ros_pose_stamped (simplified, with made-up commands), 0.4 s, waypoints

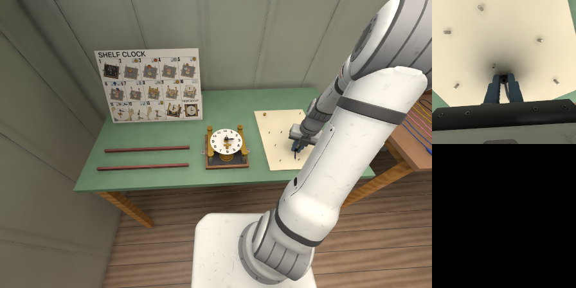R 437 -197 14, 1 0 -100, -36 -93 0, 13. Camera -2 150 625, 60 0 -80, 0 -100 0
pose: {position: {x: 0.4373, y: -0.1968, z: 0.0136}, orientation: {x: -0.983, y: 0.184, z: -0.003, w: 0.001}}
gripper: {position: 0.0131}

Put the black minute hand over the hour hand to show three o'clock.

pose: {position: {x: 0.4374, y: -0.1944, z: 0.0303}, orientation: {x: -0.984, y: 0.177, z: -0.003, w: 0.001}}
gripper: {position: 0.0000}
